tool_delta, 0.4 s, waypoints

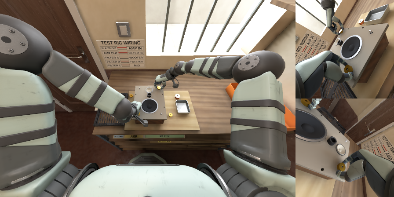R 79 510 447, 0 100 1, -95 0 31, 14, tips 13 22 104, 12 60 105, 5 38 53, -9 35 47. L -55 510 253, -1 100 -1, -25 -1 -97, 14, tips 12 -21 104, 13 -59 105, 6 -38 53, -8 -36 47. Base. Head 0 55. Camera 635, 0 82 57, 100 0 0

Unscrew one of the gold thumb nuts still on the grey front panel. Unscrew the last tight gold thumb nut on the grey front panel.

R499501499500500568501t500500500i500500501m500500500r500500500 L498500501500500570500t500501500i500501500m500500501r500501501 B500500500
